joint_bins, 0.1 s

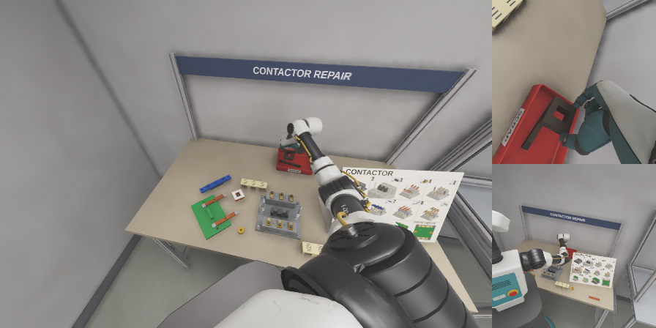R joints 27 45 69 47 -69 -58, 503 -593 125, 5 -43 -90, 83 53 -20, 28, tips 16 18 124, 15 76 125, 6 45 62, -10 43 56, -22 42 51. Torso joints 455. Base. Head -32 46. Camera 60 -49 708, 59 -36 -72, -52 -85 0

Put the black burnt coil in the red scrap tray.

132 128 122 131 125 116 34 128 128 128 128 128 128 128 128 128 128 128 128 128 128 128 128 128 128 128 128 128
